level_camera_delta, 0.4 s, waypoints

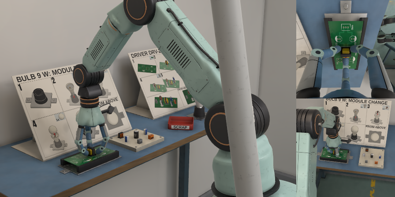R -183 564 1376, 0 100 0, 31 0 -95, 29, tips 0 -23 146, 19 11 146, -19 12 146. Camera 607, 0 27 96, 100 0 0

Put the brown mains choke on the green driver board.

R500489500500500500502t500499500i501500500m500500500
